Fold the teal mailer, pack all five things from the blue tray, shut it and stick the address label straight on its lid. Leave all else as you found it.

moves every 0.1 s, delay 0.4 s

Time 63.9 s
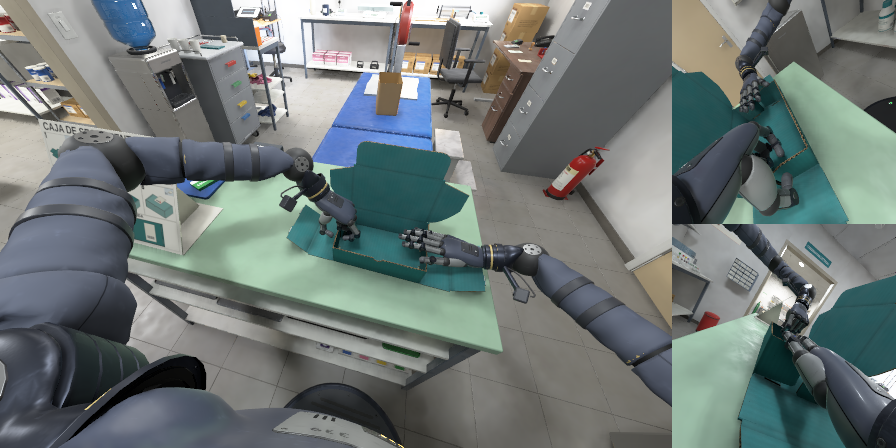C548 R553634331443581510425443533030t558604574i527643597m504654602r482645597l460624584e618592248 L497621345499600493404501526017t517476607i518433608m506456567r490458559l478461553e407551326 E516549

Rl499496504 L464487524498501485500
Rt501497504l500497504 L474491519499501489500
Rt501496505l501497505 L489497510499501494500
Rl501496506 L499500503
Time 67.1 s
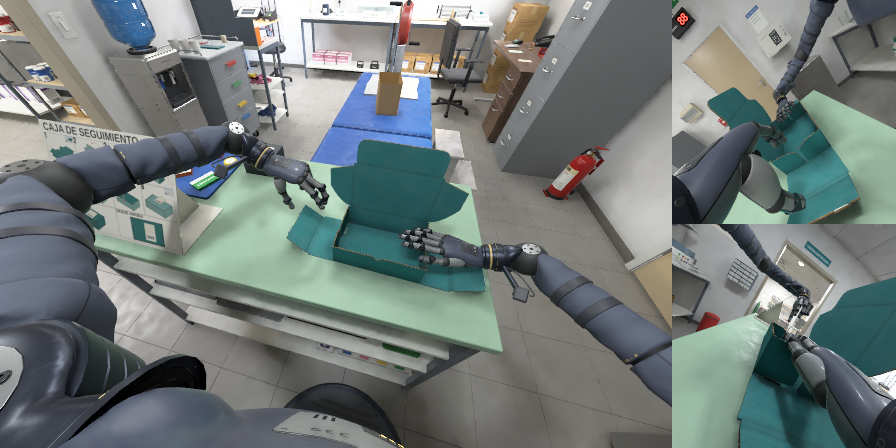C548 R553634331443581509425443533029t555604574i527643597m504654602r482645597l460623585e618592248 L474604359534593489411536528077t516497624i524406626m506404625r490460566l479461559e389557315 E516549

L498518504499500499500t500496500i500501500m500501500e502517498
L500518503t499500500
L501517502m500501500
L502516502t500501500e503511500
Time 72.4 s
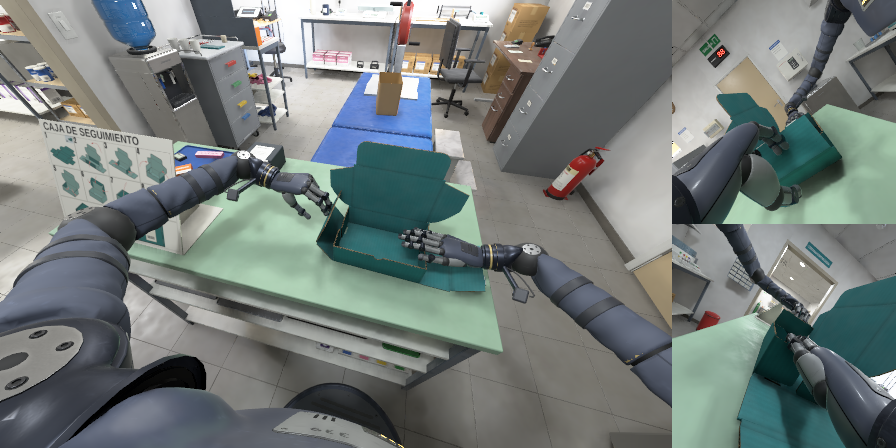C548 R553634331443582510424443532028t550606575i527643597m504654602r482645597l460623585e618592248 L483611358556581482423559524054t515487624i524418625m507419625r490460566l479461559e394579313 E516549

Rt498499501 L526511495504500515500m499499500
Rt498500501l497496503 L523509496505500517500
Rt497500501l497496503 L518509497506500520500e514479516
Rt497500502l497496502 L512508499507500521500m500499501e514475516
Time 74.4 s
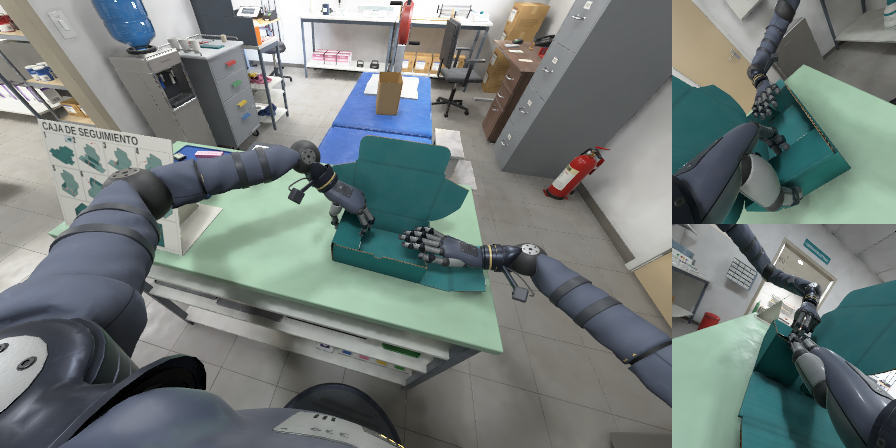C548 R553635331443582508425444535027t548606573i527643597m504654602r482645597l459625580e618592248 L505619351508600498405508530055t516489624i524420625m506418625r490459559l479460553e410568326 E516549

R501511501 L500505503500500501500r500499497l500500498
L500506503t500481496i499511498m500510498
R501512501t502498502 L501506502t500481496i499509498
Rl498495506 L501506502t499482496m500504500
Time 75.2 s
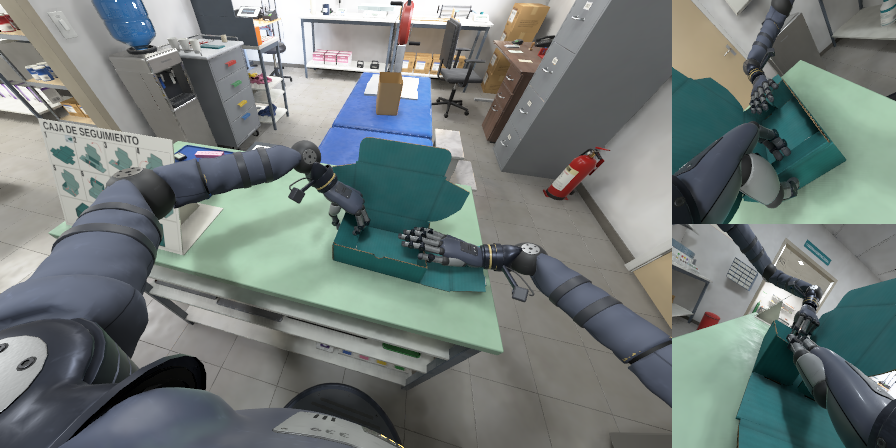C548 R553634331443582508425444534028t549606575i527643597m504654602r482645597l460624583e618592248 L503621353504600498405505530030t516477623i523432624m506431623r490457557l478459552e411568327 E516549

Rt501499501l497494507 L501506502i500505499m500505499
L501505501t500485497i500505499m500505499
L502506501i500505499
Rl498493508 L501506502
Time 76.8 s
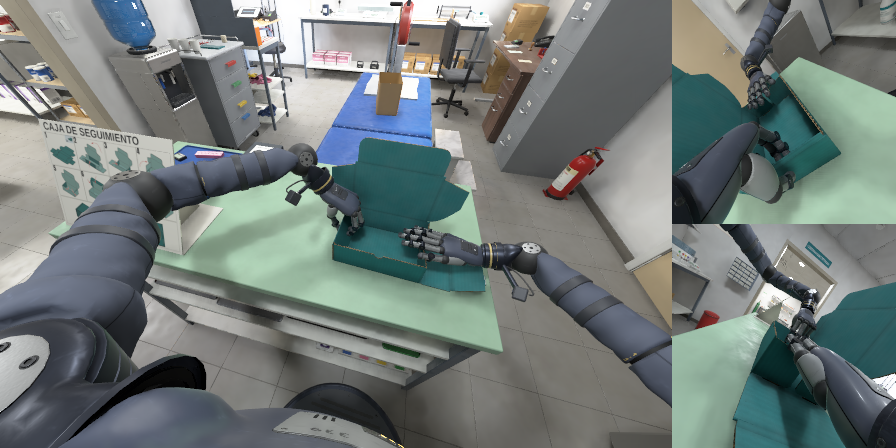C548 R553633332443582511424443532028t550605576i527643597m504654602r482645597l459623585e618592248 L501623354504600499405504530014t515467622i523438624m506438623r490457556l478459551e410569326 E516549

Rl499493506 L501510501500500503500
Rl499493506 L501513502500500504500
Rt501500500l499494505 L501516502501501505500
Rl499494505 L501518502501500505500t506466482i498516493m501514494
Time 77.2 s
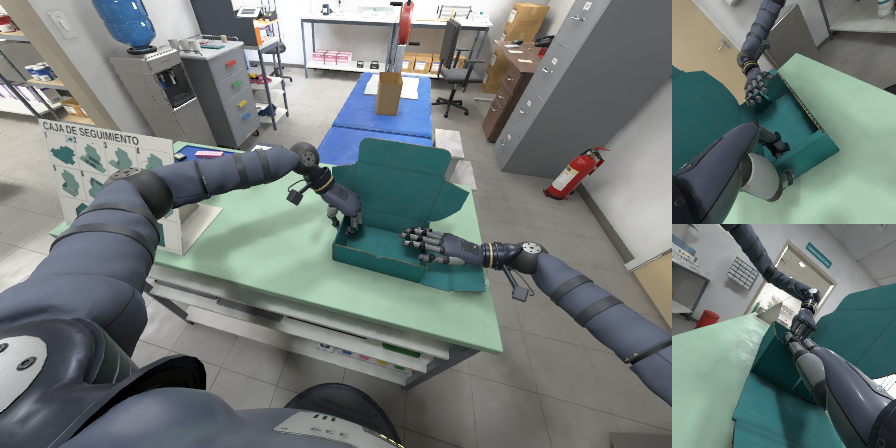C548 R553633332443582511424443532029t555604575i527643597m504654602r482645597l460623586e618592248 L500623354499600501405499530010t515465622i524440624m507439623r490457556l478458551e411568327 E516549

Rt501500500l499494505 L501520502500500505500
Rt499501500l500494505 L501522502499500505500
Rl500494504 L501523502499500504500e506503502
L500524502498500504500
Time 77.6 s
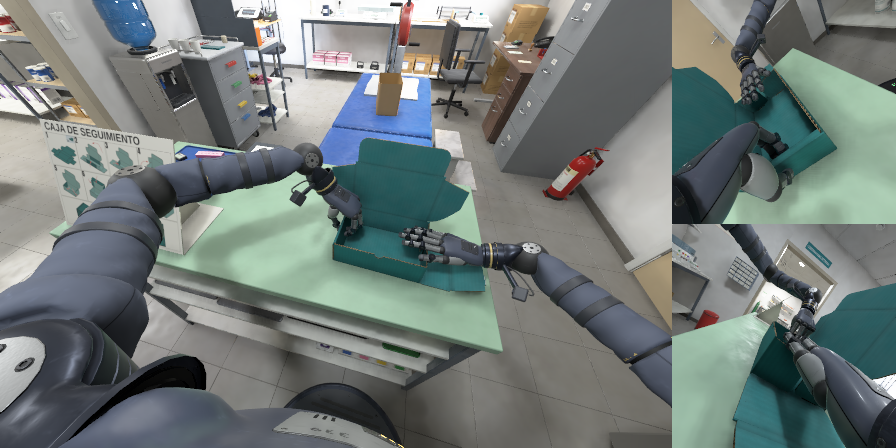C548 R553633332443582511424443532030t556604575i527643597m504654602r482645597l460623586e618592249 L500624355495600503405494530006t514463622i523442624m505442622r490457556l478458551e412567328 E516549

Rl501495503 L500524502
Rt501499501 L499524502497500503500
Rl501499501
Rt501498502l500500501
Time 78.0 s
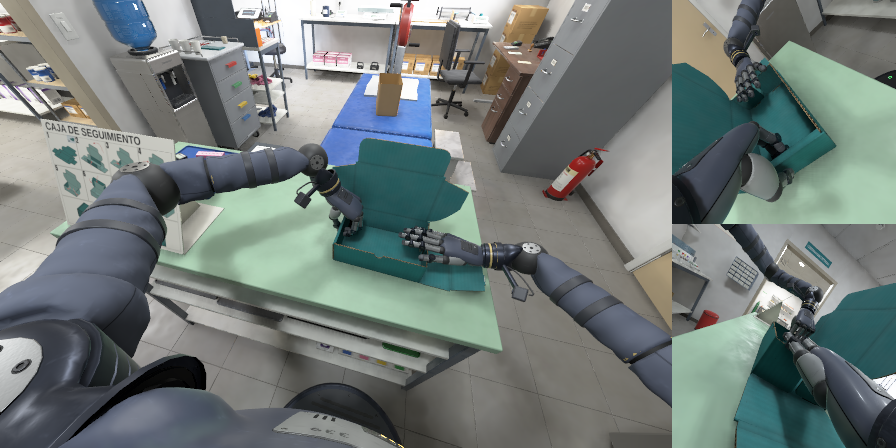C548 R554634332443582511424443533029t555604574i527643597m504654602r482645597l459623586e618592249 L500625355490599506405489530003t515464622i523446622m507445621r490457554l478458550e414566329 E516549

Rl500497504
Rt501498503l500499502 Lt505467482i498509496m499507497r500500502
Rt503498503l499495506 L499524502t504473487i498505498m499504499
Rt503498503 Lt503478491i499503499m499502500
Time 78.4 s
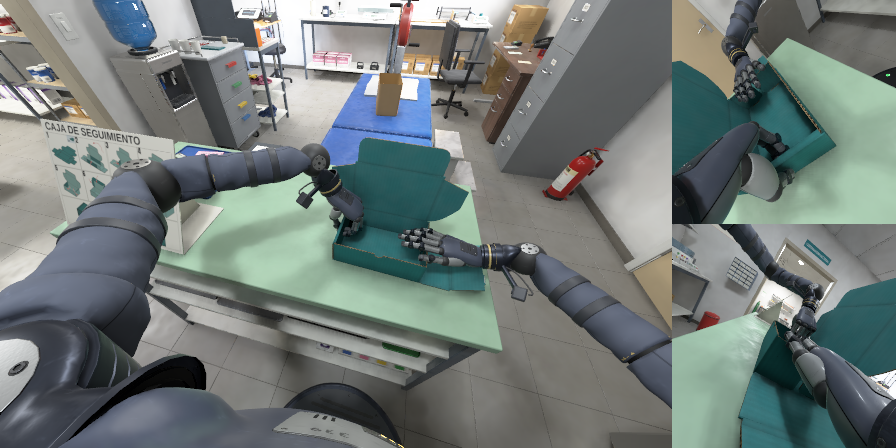C548 R553635332443582509425444534028t555605573i527643597m504654602r482645597l461621585e618593250 L500626355488599507405486530003t515464622i523446622m506446620r490457554l478458550e414565330 E516549

Rt501498503 L499525502t502481493i499501500m500500501
Rt501498503l499497504 L498525502t502483494m500499501
Rt501498503l499497504 L498525502t502484495i500499501m500498501
Rl498496504 Lt502484495
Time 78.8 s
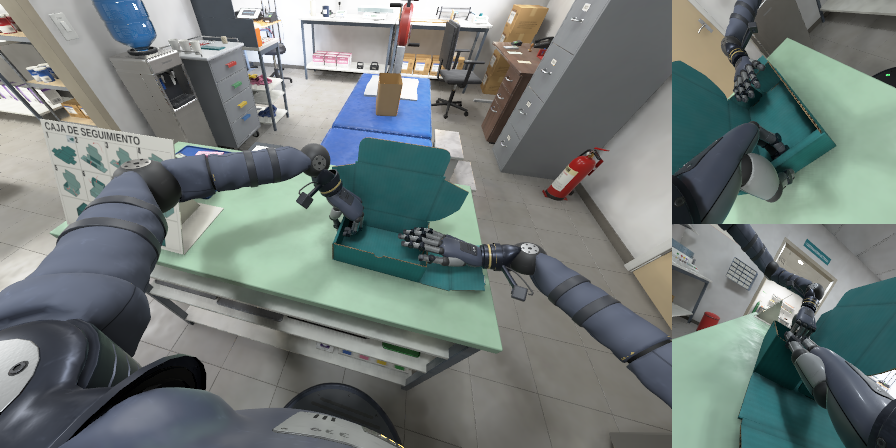C548 R553634332443582508425444534029t556604573i527643597m504654602r482645597l461623583e618593250 L500626355488599507406486530003t515465622i523446622m506446620r490457553l478458550e415565330 E516549

Rt500498503l498494506 Lt501485495
Rl498494506 Li500499500m500499500
Rt501498503l498494506 Lt501485495
hold
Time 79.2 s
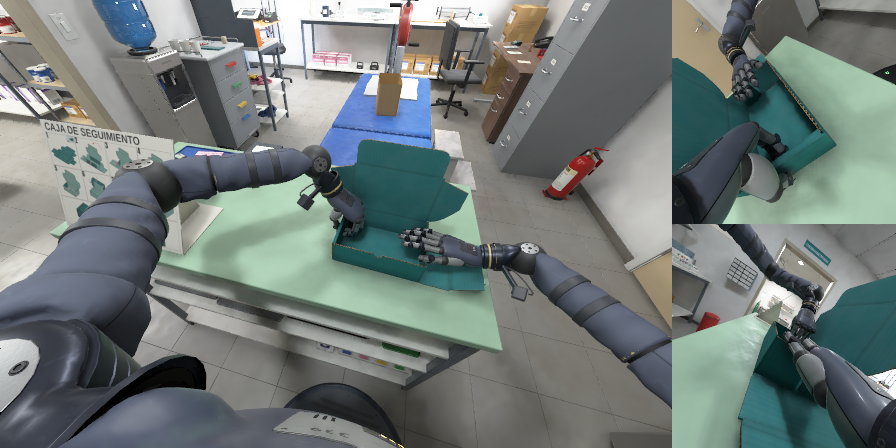C548 R553634332443582508425444534030t556604574i527643597m504654602r482645597l461623585e618593250 L501627355487599508406485530006t516467623i522446622m506445621r490457552l478458550e415565330 E516549

Lt501486496m500499501
Rt502498502l498496504
R498511504 L496514502495499499500t501491497i501496501m500496501r499500505l501501502
R495508504 L496507502494499497500t500503500i501488502m500489502r500502509l501501503
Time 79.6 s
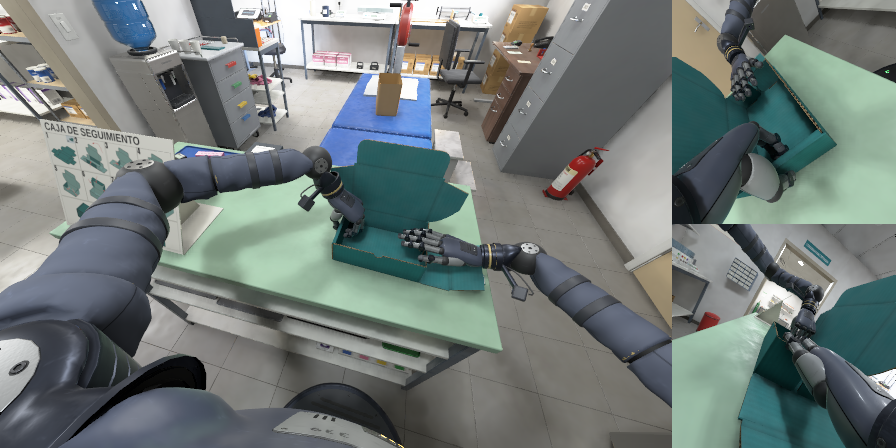C548 R553634332443582509425444534030t556604575i527643597m504654602r482645597l461621587e618592250 L501627355487599508406485530008t516467623i522444623m506444622r490458551l478458550e415566330 E516549

R495500504t502498502l498497504 L497502502494499494500t499512501i501483502m501484502r500502512l501503506
R497491503l498497503 L497499502495499493500t500514501i501486501m501486502l501502505
R507479501498499497500l498499501 L497499502496499495500i500492501r500501510l500501503
R518468498500499495500t498502498l500502498e514475496 L498500502496500497500l500500502
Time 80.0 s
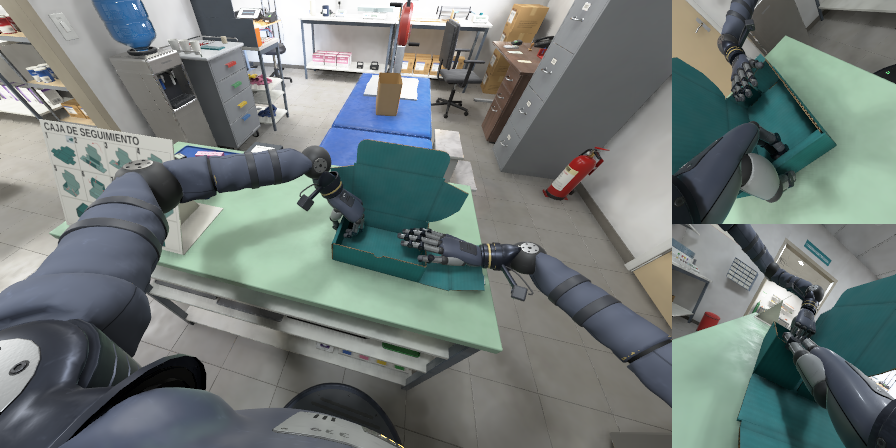C548 R552634332443582509425444534030t557603575i527643597m504654602r482645597l461620587e617592249 L500627355488599507406486530012t515468623i523442623m506441623r490458552l478458551e414565329 E516549

R529460495502499492500l501504495 L498498501t500501500r499500506
R536457494503498490500t498502498l501504496 L499496500r499500507l501500502
R536457493503498490500 L499488500499500499500r499499507
R533460493502498491500 L499478501499500498500r500499503
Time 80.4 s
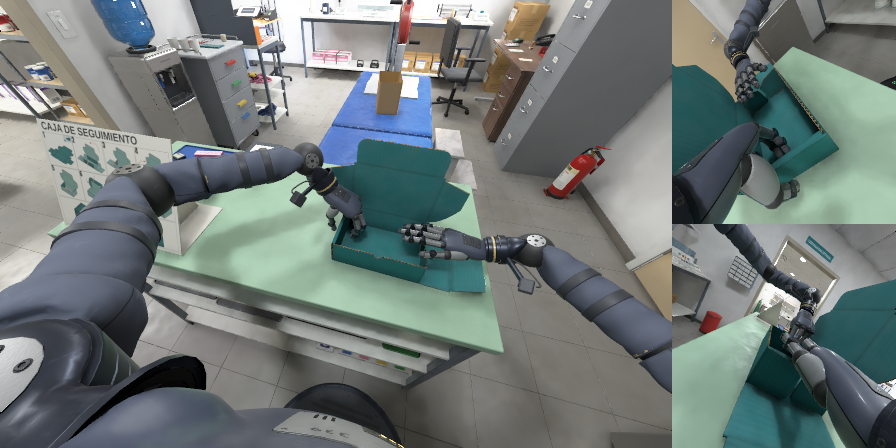C548 R554627331446584507422447534032t558602577i527643597m504654602r482645597l459618590e619589248 L500624354496600503405495530041t515481624i524425625m507425625r490460562l478461557e411567326 E516549

R527468494502498493500 L500471500499500498500r500500499l500500501e496487500
R521476496502499495500 L503470499499500498500e498485501
R512487498501500497500 L517485494r500500498
L533505489500500501500r500500498
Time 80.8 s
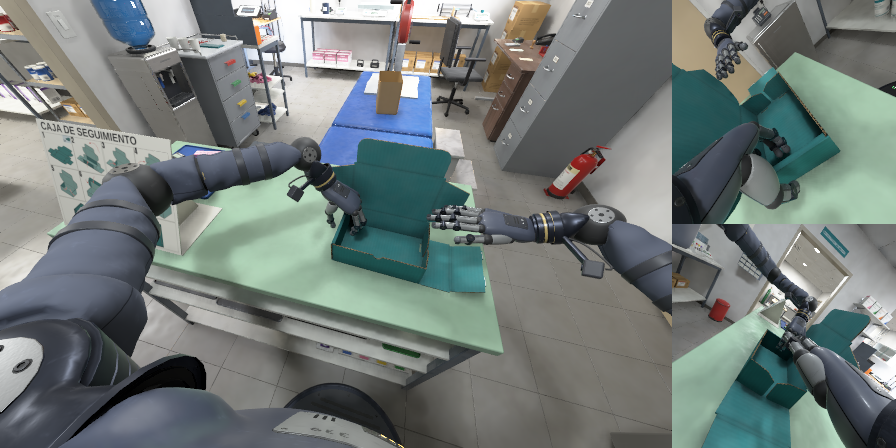C548 R569608328458590510415457530030t556604574i527643597m504654602r482645597l460623585e626576243 L500620354498600501405497531042t515482624i523425626m507425625r489460570l479461559e410566326 E516549

R501501500 L536526489500500502500r500500498
L528539492
L514541495501500501500e513516501
L504536498e507514499
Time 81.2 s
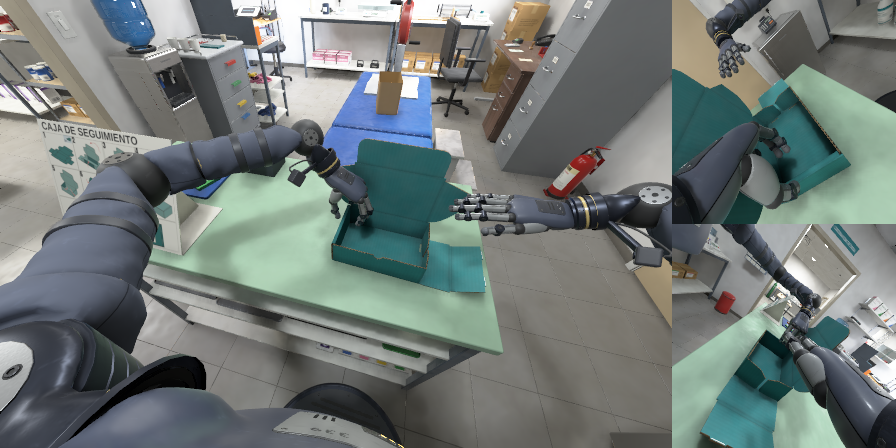C548 R577599327464593512412462528030t556604574i527643597m504654602r482645597l460623585e629570240 L505611352500600500405500531042t515482624i523425626m507425625r490460568l479461560e411561327 E516549

L500526499e502511498
L499518499
L499515500
L498519501
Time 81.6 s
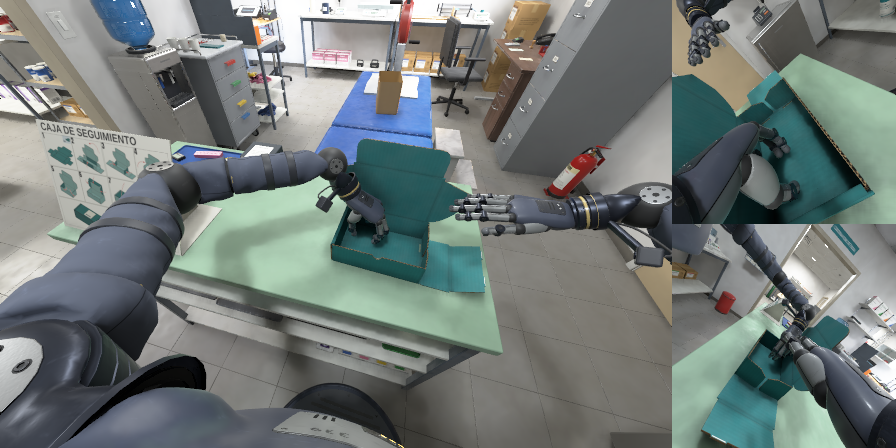C548 R577600326464593511412462528030t556604574i527643597m504654602r482645597l460623585e628570240 L515626349497600501405497531042t515482624i523425626m507425625r490460567l479461560e421567330 E516549

Li500496501
L496519502m499499501
Li501494501m499498501
Lt500498501
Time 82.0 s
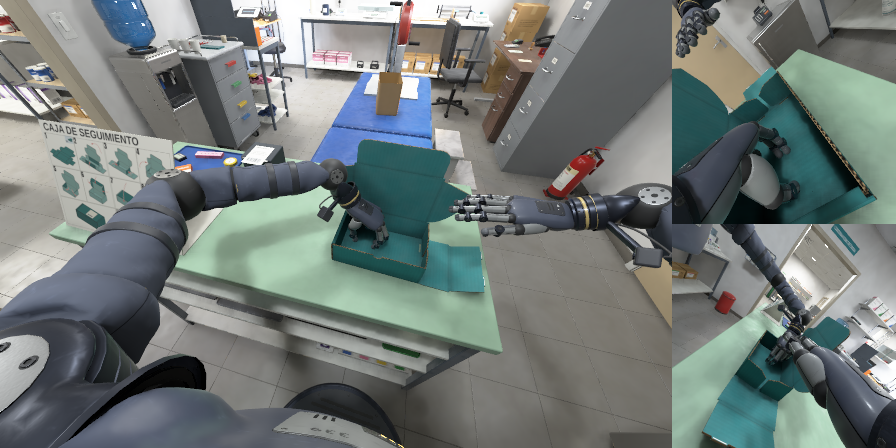C548 R577600327464592512412462528030t556604574i527643597m504654602r482645597l460623585e629570241 L516631349499600501405499531040t515482624i523428624m507426625r490460567l479461560e422571330 E516549

Li501493502
Lt499498501m500498502
R501502504 Li500493502
R501503506 Li500492502
R502503506 Li500491502
Lm500498501
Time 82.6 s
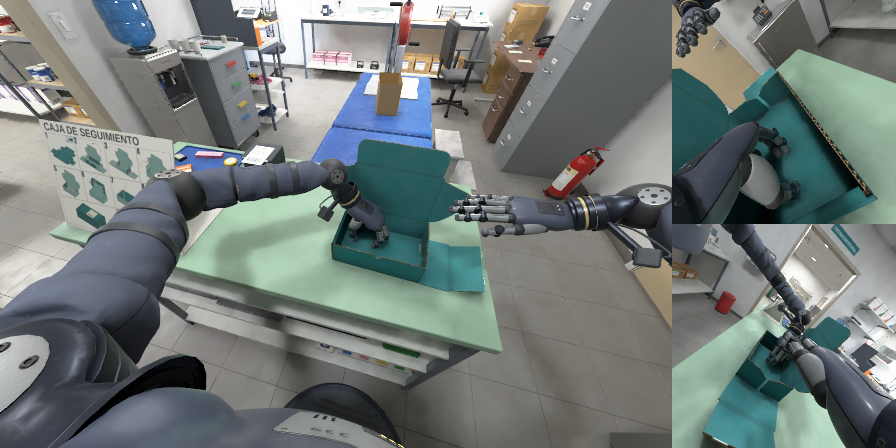C548 R577600327464592512412462528030t556604574i527643597m504654602r482645597l460623585e629570241 L516631350499600501405499531040t516482625i524428625m506425625r490460567l479461560e423571330 E516549

Li500490501
L497520501t498499499m500497501
Li500489501
Rt504497501i500498502m500499500 Lt498500499
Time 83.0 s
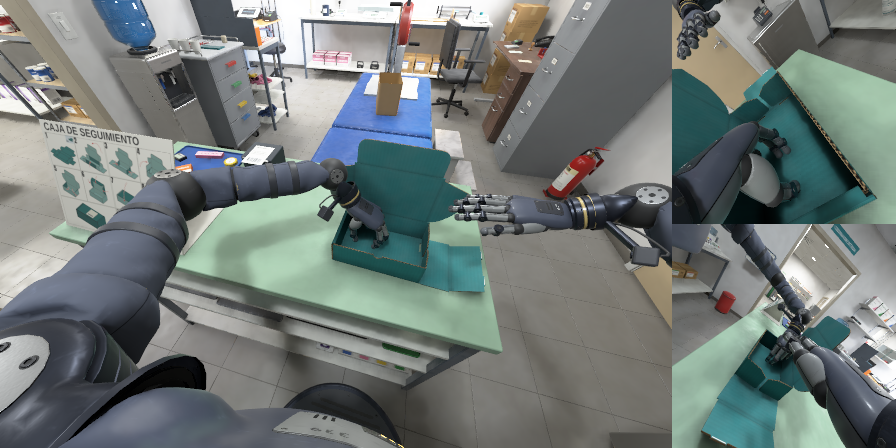C548 R577600327464593512412462528030t556604574i527643597m504654602r482645597l460623585e629571242 L516631350499600501405499531040t516481625i524428625m506425625r490460567l479461560e422571330 E516549

Rt519478513i499489511m500492507r501490509l501498502 Li500488502
Rt520449532i498478520m501481515r503446523l503475517 Li500488501
Rt496423544i497470522m502467520r506407501l512434512
Rt451411537i498479514m502467515r507414460l517423480 Li500487501
Rt446433519i499484508m501474507r505454451l513448458 Lt498500501
Rt459462502r502489471l509484467 Li500487502
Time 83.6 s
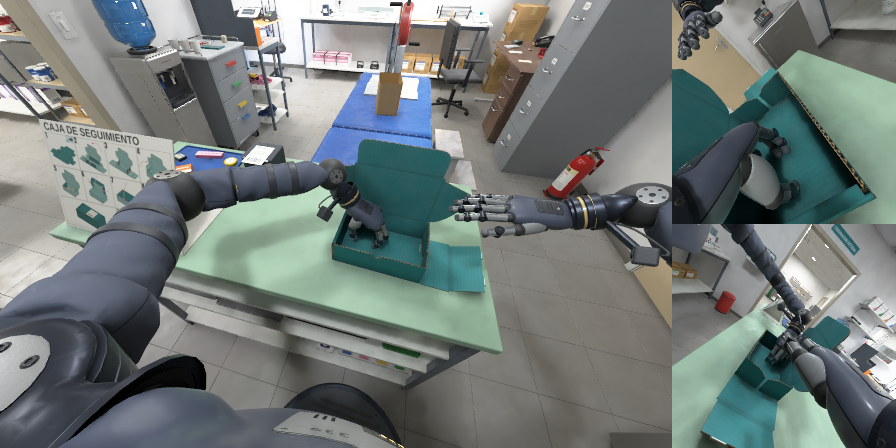C548 R577600327464593512412462528032t563598578i527640601m504651604r482642600l460622586e629571242 L516631350500600501405500531040t515481624i524427625m506425625r490460567l479461560e422572330 E516549

Rt483484497i500495502l504499488 Li501486502m501498502
Rt491499499i500497501m500497500r500500495l501500495
R504505503500500501500t496511500i500490501m500490500
R509510503500500502500t498513501i500486501m500487500 Lt498501500i500485501
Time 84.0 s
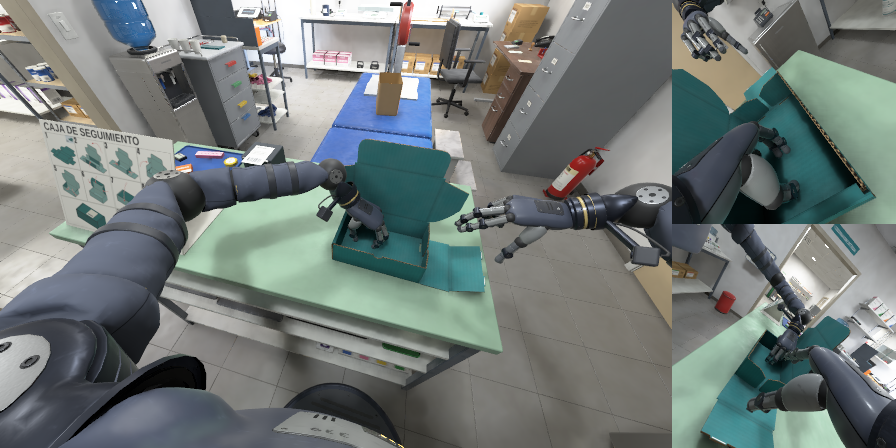C548 R577600327464593512412462528093t535503626i524611622m506612625r490541577l475540575e629571242 L516631350500600501405500531040t515481624i524427625m506425625r490460567l479461560e422572330 E516549

R514515502500500504500t499513500i500487500m500487500r500500499
R517517502501500505500t499512500i500488500m500487500 Lt497502500i500485501
R516520502501500505500t500505500i500489500m500488500e500504496 Li500484501
R513522502501500504500t500505500i500495500m500495500e499505498
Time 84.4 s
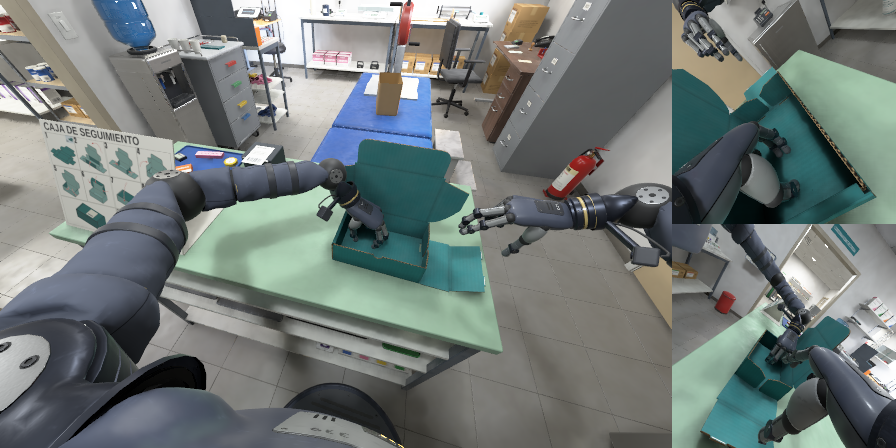C548 R578601327464592512412462528094t516494624i524602625m506603625r490540567l479539560e629571242 L516631350500600501405500531040t516480625i524427625m506424626r490460567l479461560e422571330 E516549

R510521503t500504500i500497500m500496500 Lt497502500m501499501
R505521503500500501500t500510500i500496500m500497500r500500499l500500499 Lt497503500i500483500
R503520503t500502500i500499500l501500500
R502519503t501509499i500495499m500495499r500500499l500500499
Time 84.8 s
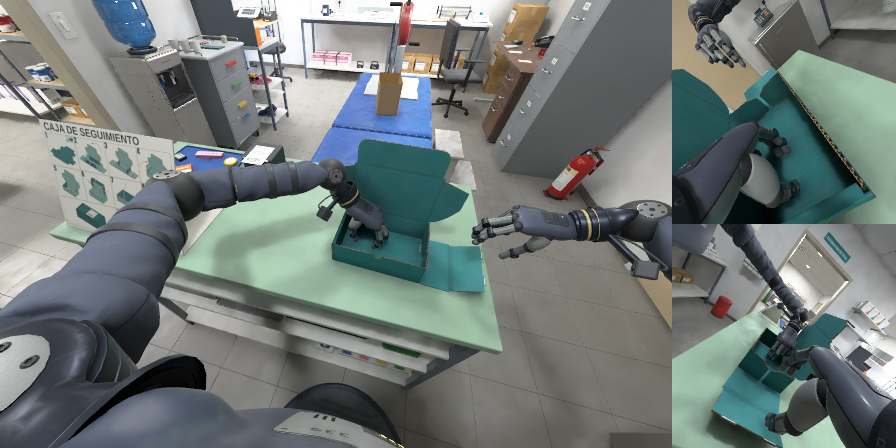C548 R583607327458590513415456527062t515509624i524585625m506586625r490540566l479539560e629573240 L516630350500600501405500531040t515480624i524427625m506424626r490460567l479461560e422571330 E516549

R500518503t500497500i500501500m500500501r500500501l500500501
R499518503m500501500 Lm500499501
R497515504 Lt496503500
R494512505m500501500
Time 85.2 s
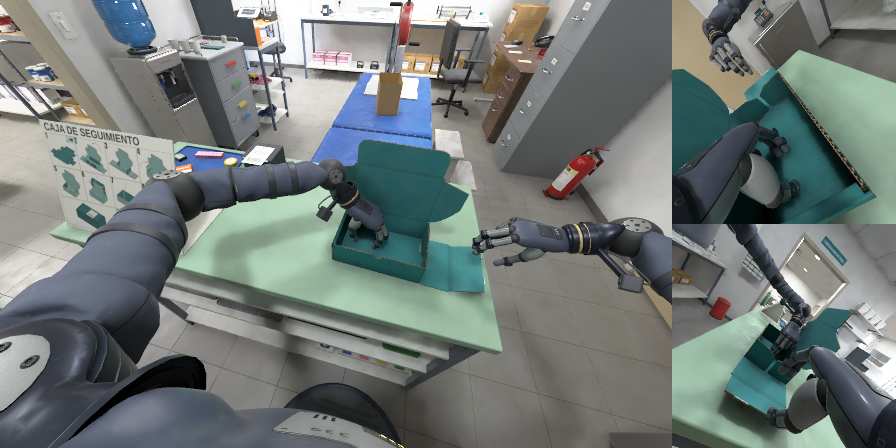C548 R586616327456588514416453527051t515515624i524580625m506581625r490540566l479539559e628577240 L516631350500600501405500530041t516481624i524424625m507425625r490460567l479461560e422572330 E516549

R491509506r500500499l500500499 Li501487501
R490506507 Li501488501
R489501507500501503500
R487496507501500506500
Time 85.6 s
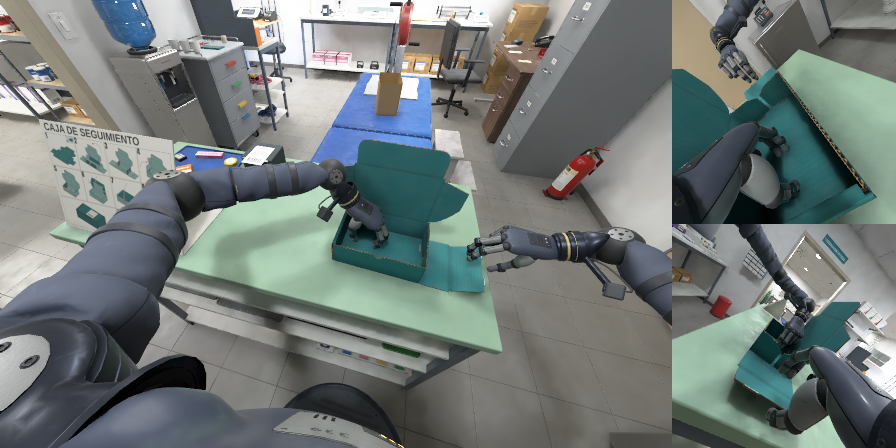C548 R585622327456589514416453527053t515513624i524581625m506581625r490540567l478539560e626580241 L516631350500600501405500530042t516481624i523423625m507425625r490460567l479461560e422572330 E516549

R485490508502500508500 Lt498501500i501493501m500500501
R484484509502500508500e499501503 Lt499495500i500500501m500503500r500500498l500500499
R482479509502500505500e501495504 Lt500490499i500504500m500505499r500500497l501500497
R479476510
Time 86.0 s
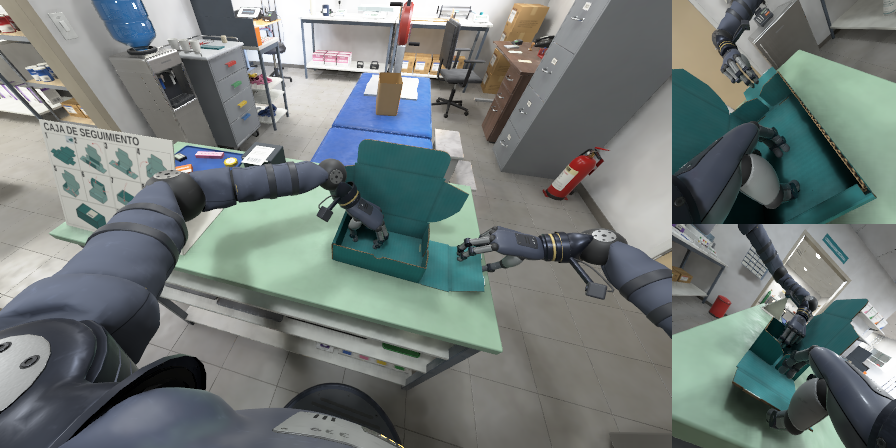C548 R580624329454588515417452527054t515512624i524581625m506582625r490540566l478539559e625582242 L516631350500600501405500530042t516481624i523423625m507425625r490460567l479461560e422572330 E516549

R475476511 Lt500491499m500502499r500500497l501499497
R473478512t500502500 Lt500493499i500502500m500499500r500500497
R470481513t500503500 Lt500494499m500498500r500500497l500500498
R468484514t500504500 Lt500496500i500501501m500497501r500499498l500500498
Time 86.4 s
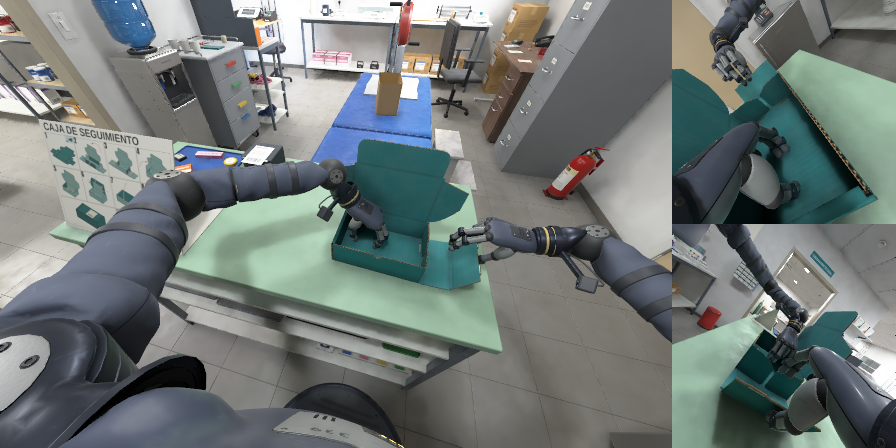C548 R572616331446582517422443525055t515511624i524581625m506582625r490540566l478539559e624582244 L516631350500600501405500530041t516482624i523425625m507427625r490460565l479461558e422571330 E516549

R467490514e494497517 Lt500497500l500500499
R468496514t500504500 Lr500499500l500500501
R474500512 Li500500501r500500501
R481503509 Lr500500502l501501502
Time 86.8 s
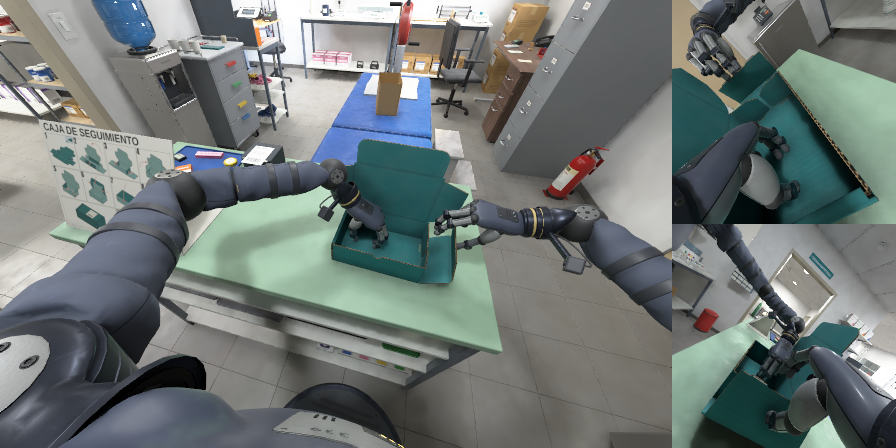C548 R560606335446582518422443525056t515510624i524581625m506582625r490540566l478539559e624580248 L516631350499600501405499530040t516482624i524425624m507429624r490460562l479460555e422571330 E516549

R500502503499500499500 Lt499498500
R522499496499500498500 Ll501500502
R537496491499501497500e513488482 Lm500498500r500500501
R541496489498500496500t499500500e513486482 Lm500499500l500500501
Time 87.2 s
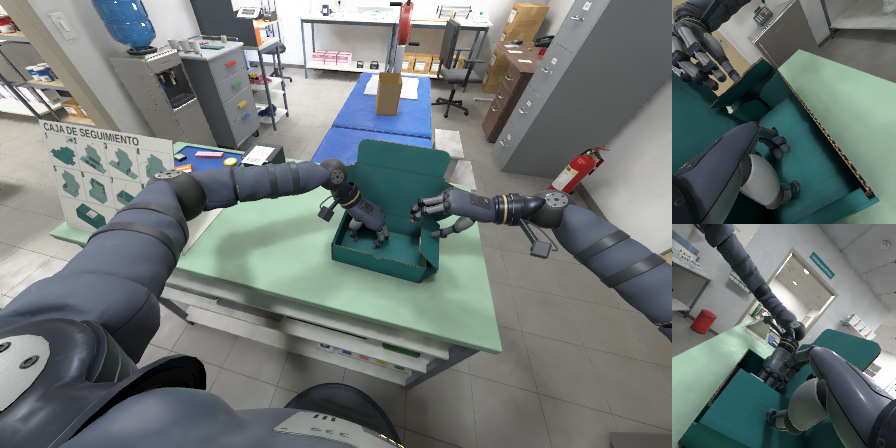C548 R546602340446582517422443525054t515513625i524581625m506582625r490540566l478539559e620580256 L516631350500600501405499530041t516482624i524425625m507427625r490459561l478460555e423571330 E516549

R542495490498500495500e511488482
R542495490498500495500t500499500e510488483 Lt500496500
R541499490498500496500t500498500e508491483 Lt500495499i500501500m500501500r500500498l500500499
R541505490e506495485 Lr500499498l500499498
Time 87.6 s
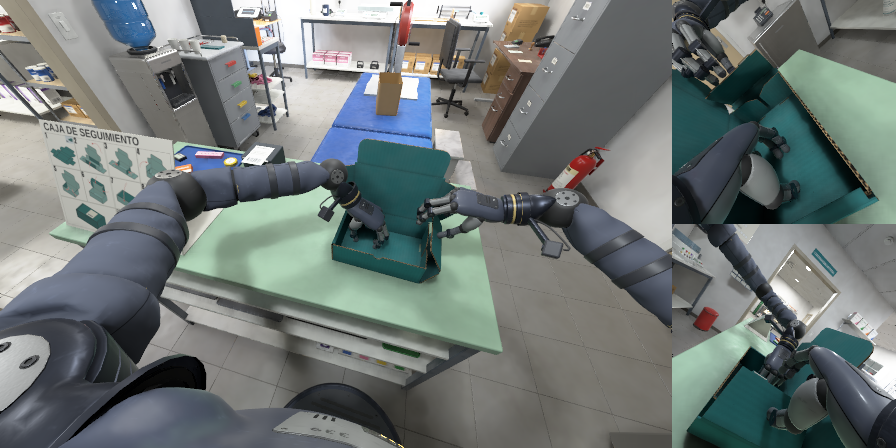C548 R553601337449584517420446526052t515514624i524581625m506582625r490540566l478539559e623577252 L516631350500600501405499530041t516482624i524425625m506427625r490459563l479460557e422571330 E516549

R536509491499499499500e505495486 Lt500495500r500499498
R529510493e503498491 Lt500492500i500502501m500502500r500499498l500499498
R518507498 Lt500489499i500504501m500503500r500500497l500499498
R507504501 Lr500500497l501499498
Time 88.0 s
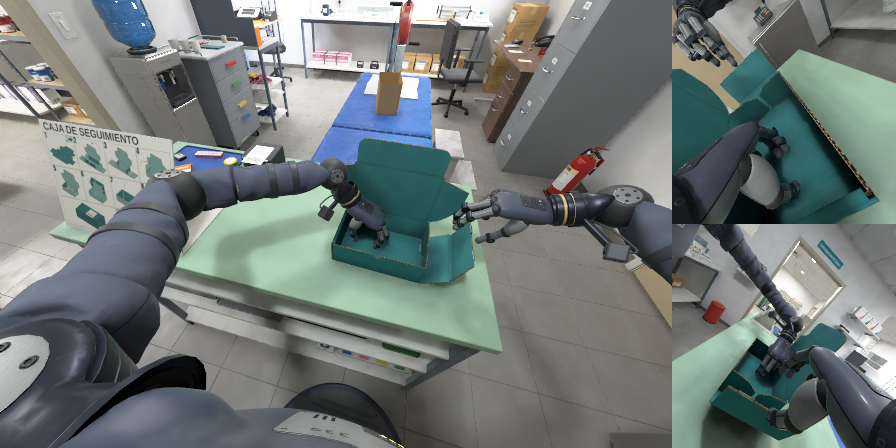C548 R572599332455588515417452528053t515513624i524581625m506582625r490540566l478539559e627572244 L516631350500600501405499530041t516482624i523425625m507426625r490460563l479461557e422571330 E516549

Lt500492499i500503500m500501500l500499498
Lt500497499m500499500r500499498l500500498
Lt500499500m500498500r500499500l500501500
Lt500500501i500502501r500500502l501501501
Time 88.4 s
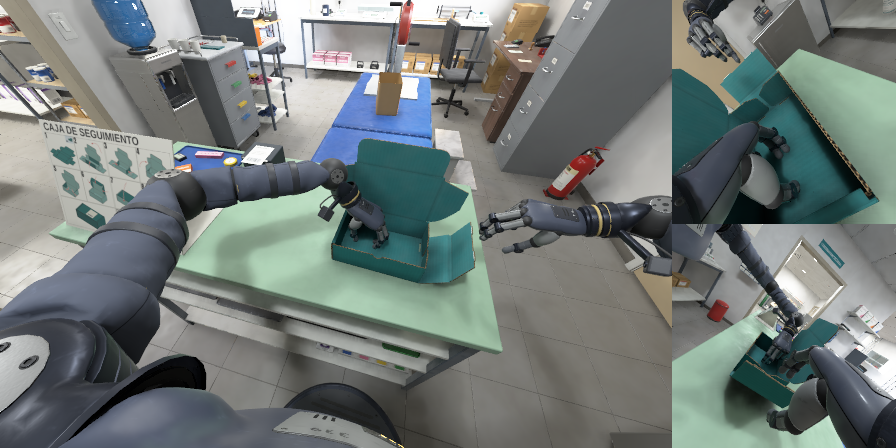C548 R584602327455588515416453527054t515512624i524581625m506582625r490540566l478539559e629571240 L516631350499600501405499530040t516481624i524425625m507428624r490459560l478459554e422571330 E516549

Lt500501501i500501501m500497501r500501503l501501503
R500502503 Lr500501503
Lt500502501r500501503l500501502
R500502503 Li500500501l500501502
Lr500500502
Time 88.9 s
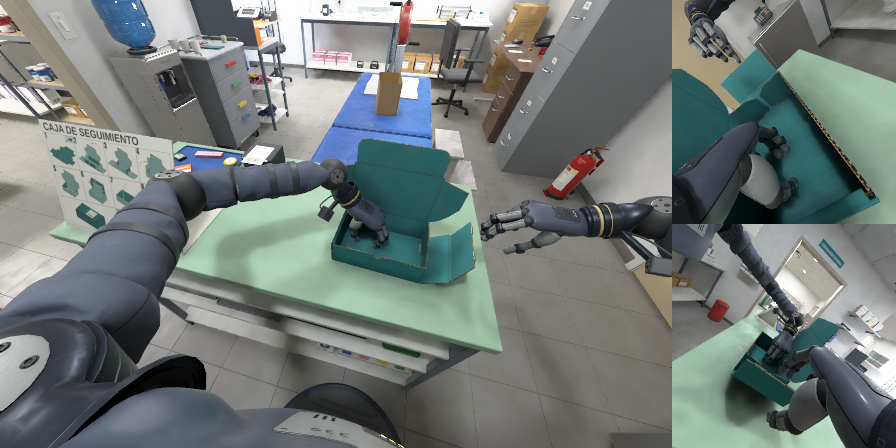C548 R584602327455588514416453527054t515512624i524581625m506582625r490540566l478539559e629571240 L516631350500600501405499530036t515478623i524425624m506428624r490458559l478459553e422571330 E516549

Ll500500502
R501504503 Lt500503500
R506515501499501500500 Lr500500501
R508526500
R498530503
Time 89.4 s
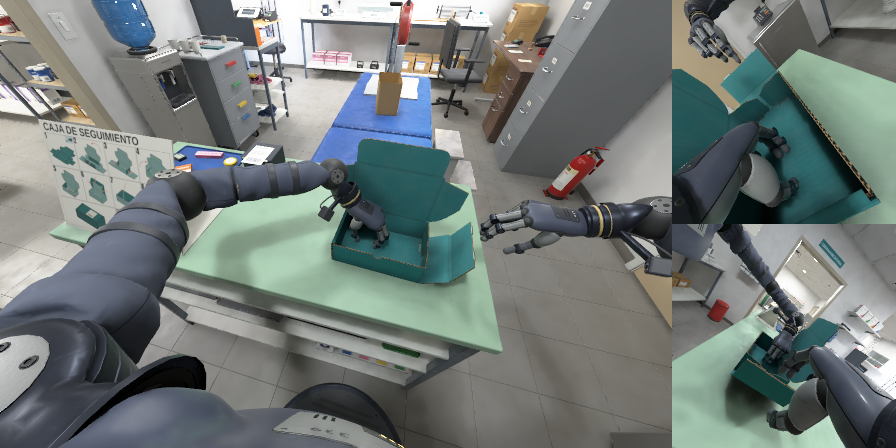C548 R584602327455588514416453527054t515512624i524581625m506582625r490540566l478539559e629571240 L516631350499600501405499530036t515478624i524426625m506427625r490459563l479461557e422571330 E516549

R486527508 L495519501500500503500
R481513510501500503500
R479501509502500505500
R476496510502500507500
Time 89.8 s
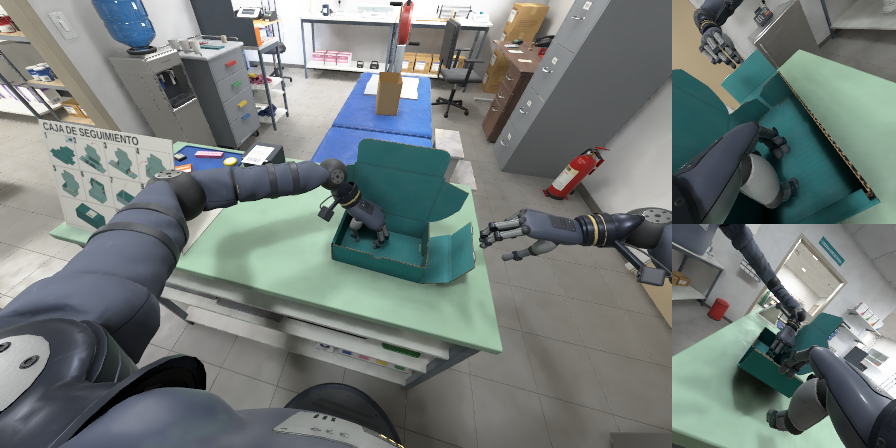C548 R586609327455588514416453528054t515512624i524581625m506582625r490540566l478539559e628573239 L516631350500600501405500530036t515478624i524426624m506427625r490459564l478461558e422571330 E516549

R472496512502500508500e495507508
R471499513502500508500e494509509
R471501513502500506500e494508510
R472503512
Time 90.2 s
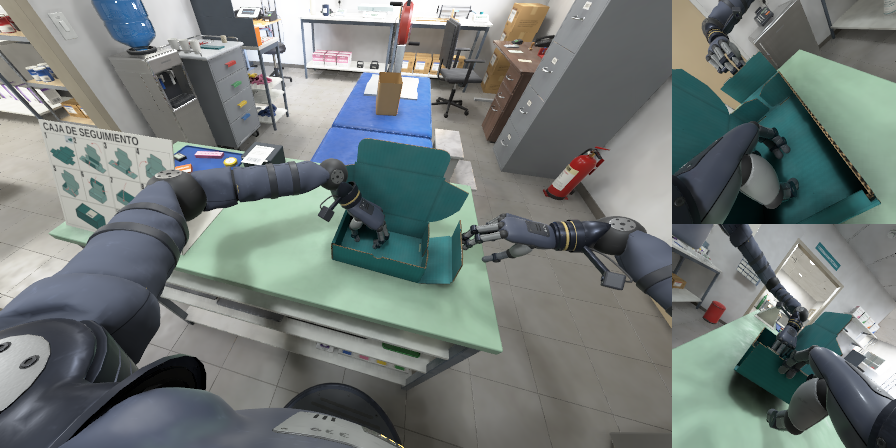C548 R577613329451585516419448527054t515512624i524581625m506582625r490540566l478539559e627578241 L516631350500600501405500530037t515478624i524426624m506427625r490459564l478461558e422571330 E516549

R474504512500500498500
R474509512498501494500
R474512511496501490500
R476511510495500486500
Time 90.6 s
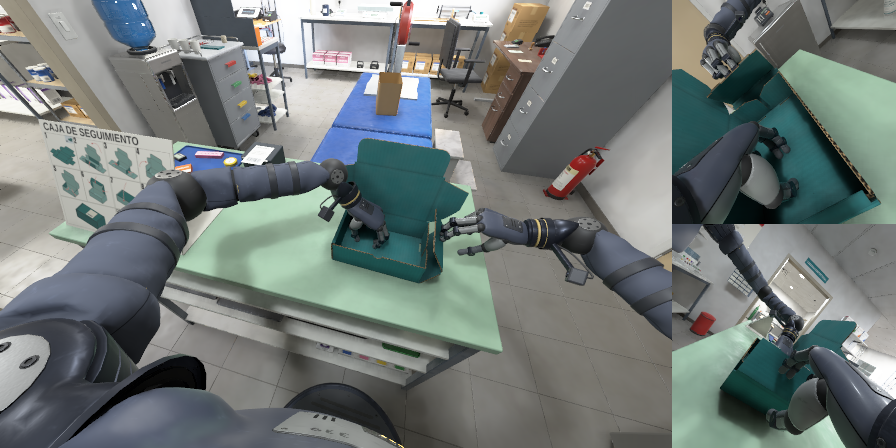C548 R564611334442579519425439525054t515512624i524581625m506582625r490540566l478539559e624581245 L516631350500600501405500530037t515479624i524426624m506427625r490459564l478461558e422571330 E516549

R479509510494500483500m500498500
R483509508493500481500
R488509507493500479500e494473526
R493508505493500479500
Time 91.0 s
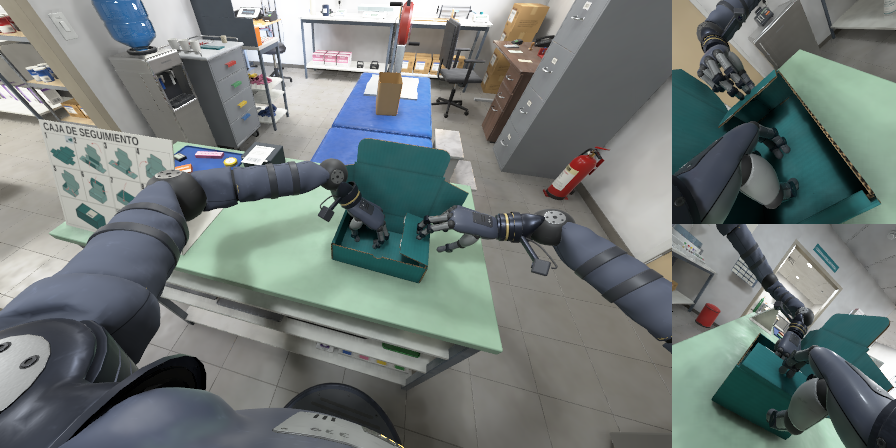C548 R553615338451586516419449527054t515512624i524581625m506582625r490540566l478539559e622582252 L516631350500600501405500530037t515479624i524426624m506427625r490459564l478461558e422571330 E516549

R496506504493500482500
R498504504496500489500
hold
hold
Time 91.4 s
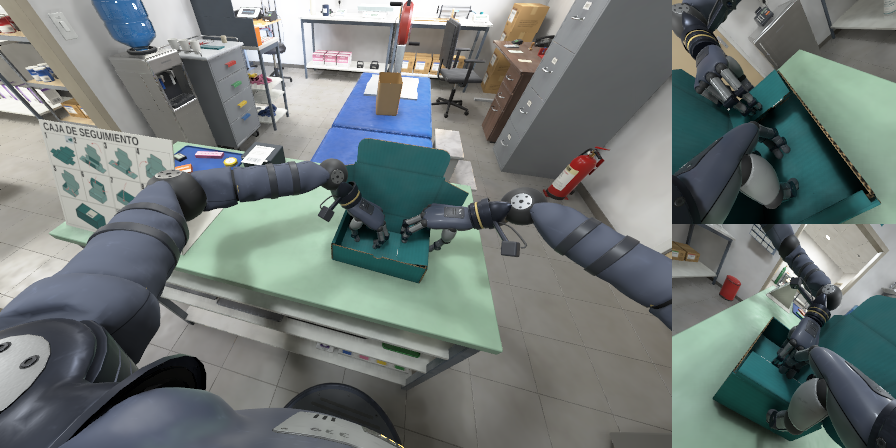C548 R547618339479597507408477531054t515512624i524581625m506581625r490540566l478539559e619573262 L516631350500600501405500530037t515479624i524426624m506427625r490459564l478461558e422572330 E516549

R501502502t500501500i500499500
R501503502499500499500t500509500i500491500
R502505503t500512500i500488500
R502505503499500498500t501500500i500495500
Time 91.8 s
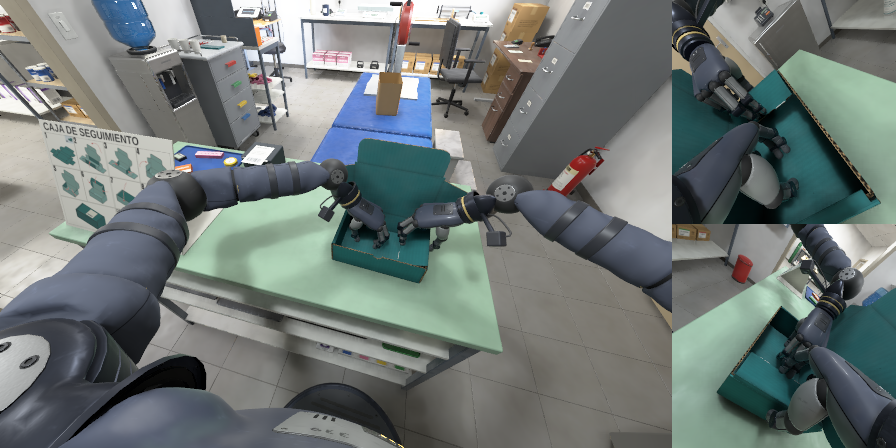C548 R547619340492600503405492531055t515512624i524581625m506581625r490540566l478539559e617567268 L516631350500600501405500530037t515478623i524426624m506427625r490459564l478461558e422571330 E516549

R501506502499500498500t500506499i499500499m500496499
R501506502t500509498i499498499m500493499r500501498l501500499
R502506502t500509499i500498500l501500498
R503506502i500497500
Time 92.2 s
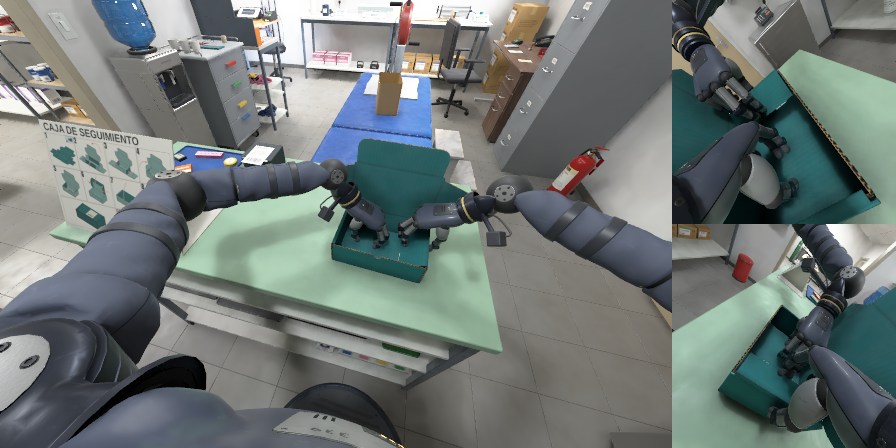C548 R548620340493600502405493532046t515516625i524575626m506581625r490540566l478539559e617567268 L516631350500600501405500530037t515479623i524426624m506427625r490459564l478461558e422572330 E516549

R502507502t501508499i500495500m500497500r500500499
R502506502t501508499i499494499m500496500r500500499l500500499
R502505502t501509499i499493499m500495500r500500498
R502505502t500510498i500493499m500495499
